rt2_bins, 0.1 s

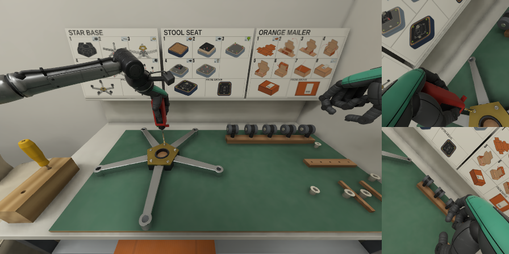R 464 -359 285, 0 0 -100, 98 21 0, 11, tips 17 29 107, 18 65 107, 6 44 74, -10 40 66, -22 39 60. L 643 118 199, 1 5 -100, -95 32 1, 34, tips 23 -24 124, 19 -75 125, 3 -71 125, -12 -66 120, -28 -69 109. Base. Head 0 20. Camera 191 0 435, 84 0 -54, 0 -100 0

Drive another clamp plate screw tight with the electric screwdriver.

0 128 128 128 128 128 128 226 128 128 128 128 128 128 128 128 128 128 128 128 128 128 128 128 128 128 127 128 130 203 128 128 128 128 128 128 128 128 128 128 128 128 128 128 128 128 128 128 128 128
